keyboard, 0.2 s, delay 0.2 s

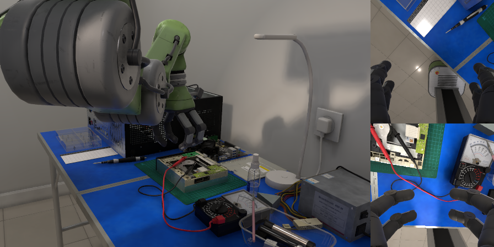R -10 280 756, 9 99 -8, 69 -12 -72, 50, tips 19 -33 132, 18 33 132, -18 33 132, -18 -33 132. L -350 195 912, 0 100 0, 96 0 -27, 126, tips 18 74 147, 18 -74 147, -18 -74 147, -18 74 147. Camera 428, 1 28 96, 100 -2 0

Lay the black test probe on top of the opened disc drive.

R> x1
